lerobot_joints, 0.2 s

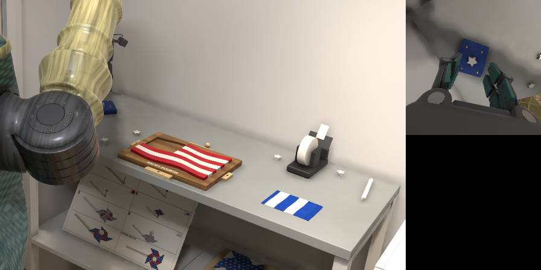R joints 120 -3 16 63 -15 -59 81, 947 -53 93, 0 0 -100, -88 -47 0, 58. Torso joints 615. Camera -892 -555 782, 91 8 -40, 13 -99 10
{"j1.pos": 119.9, "j2.pos": -3.3, "j3.pos": 16.2, "j4.pos": 62.5, "j5.pos": -14.7, "j6.pos": -59.0, "j7.pos": 80.6, "grip.pos": 52, "t1.pos": 615.2}

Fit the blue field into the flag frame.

{"j1.pos": 118.8, "j2.pos": -3.8, "j3.pos": 15.7, "j4.pos": 62.0, "j5.pos": -14.3, "j6.pos": -57.8, "j7.pos": 81.9, "grip.pos": 52, "t1.pos": 615.3}
